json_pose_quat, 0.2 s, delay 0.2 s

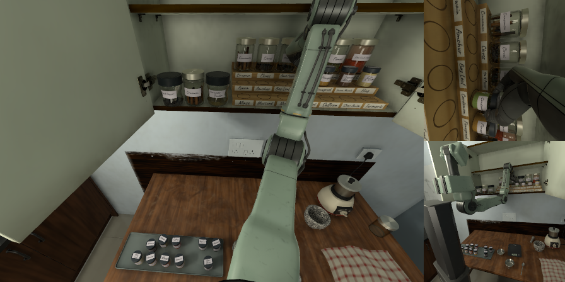R 826 -35 861, 57 -49 -66, 69 72 7, 25, tips 19 26 148, 20 86 150, 8 54 76, -13 52 68. Base. Head 24 38. Camera 109 34 1004, 72 32 -62, 40 -92 0
{"arm": {"position": [0.826, -0.035, 0.861], "rotation": [0.391, 0.353, 0.841, -0.124], "gripper": 0.025, "thumb": [0.019, 0.026, 0.148], "index": [0.020, 0.086, 0.150], "middle": [0.008, 0.054, 0.076], "ring": [-0.013, 0.052, 0.068]}, "base": [0.000, 0.000, 0.000], "head": [0.415, 0.664]}

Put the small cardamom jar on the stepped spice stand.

{"arm": {"position": [0.826, -0.035, 0.857], "gripper": 0.010, "thumb": [0.020, 0.044, 0.145], "index": [0.023, 0.068, 0.146], "ring": [-0.013, 0.051, 0.068]}}
